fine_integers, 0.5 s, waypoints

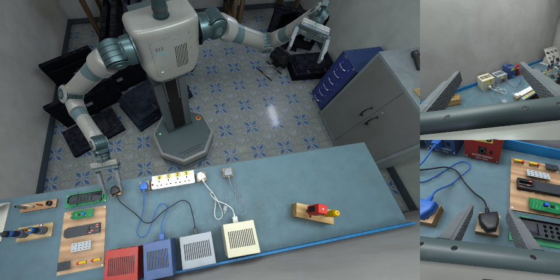R 461 -541 68, 77 -20 -61, -25 -97 0, 72. L 437 487 549, 63 -77 -7, -76 -64 11, 128. Base. Camera 860 -199 1150, -36 21 -91, 45 89 3
46149,-54129,6810,27003,-3388,13302,7204,43685,48698,54915,17781,-7168,15706,12800,0,0,0

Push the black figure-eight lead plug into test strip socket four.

46239,-54259,4666,27002,-3390,13305,7204,43690,48695,54915,17774,-7181,15717,12800,4,-4,2
